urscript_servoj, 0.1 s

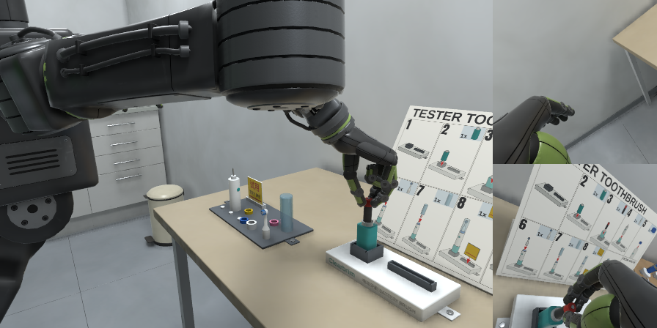R joints 104 66 -113 116 -129 73 -92, 495 -337 137, 3 -1 -100, 88 -48 3, 4, tips 15 37 124, 24 57 126, 6 56 125, -10 43 56, -22 42 51. L joints 51 114 -46 118 99 -53 12, 355 470 251, 0 0 -100, -100 0 0, 96, tips 15 12 123, 21 -106 124, 4 -106 125, -13 -107 122, -28 -104 102. Torso joints 423. Base. Camera 17 -721 379, 50 82 -28, 84 -53 -5
servoj([1.8067, 1.1434, -1.9659, 2.0169, -2.2567, 1.2749, -1.6056]) # right
rq_move(243) # right
set_thumb([0.015, 0.037, 0.124]) # right
set_index([0.024, 0.057, 0.126]) # right
set_middle([0.006, 0.056, 0.125]) # right
set_ring([-0.010, 0.043, 0.056]) # right
set_little([-0.022, 0.042, 0.051]) # right
servoj([0.8927, 1.9916, -0.8083, 2.0601, 1.7324, -0.9253, 0.2123]) # left
rq_move(0) # left
set_thumb([0.015, 0.012, 0.123]) # left
set_index([0.021, -0.106, 0.124]) # left
set_middle([0.004, -0.106, 0.125]) # left
set_ring([-0.013, -0.107, 0.122]) # left
set_little([-0.028, -0.104, 0.102]) # left
set_torso([0.423])
set_base([0.000, 0.000, 0.0000])

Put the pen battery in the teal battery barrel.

servoj([1.7951, 1.1409, -1.9690, 2.0135, -2.2674, 1.2716, -1.5900]) # right
rq_move(255) # right
set_thumb([0.016, 0.051, 0.119]) # right
set_index([0.022, 0.047, 0.122]) # right
set_middle([0.006, 0.050, 0.122]) # right
set_ring([-0.010, 0.042, 0.057]) # right
